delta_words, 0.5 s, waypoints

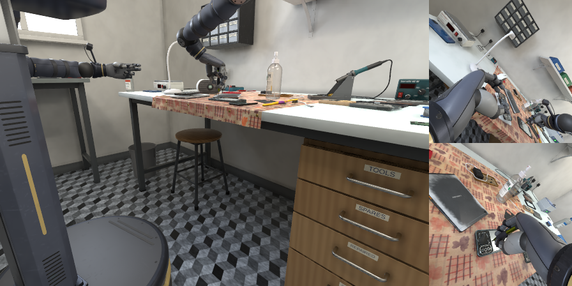R 13 34 961, 12 99 2, 98 -12 15, 0, tips 15 41 124, 24 61 125, 6 51 123, -10 43 56, -22 42 50. L -382 -48 1110, 97 0 -24, -24 0 -97, 35, tips 15 -22 124, 24 -72 125, 6 -72 125, -10 -40 66, -22 -39 59. Base. Camera 856, 0 29 96, 100 0 0

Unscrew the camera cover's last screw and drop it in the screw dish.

R down 2 ccw 1t502509497i498490496m500502500r500500500l501499501 L right 0 close 1t500500500i500500500m500500500r500500500l500500499 B500500500
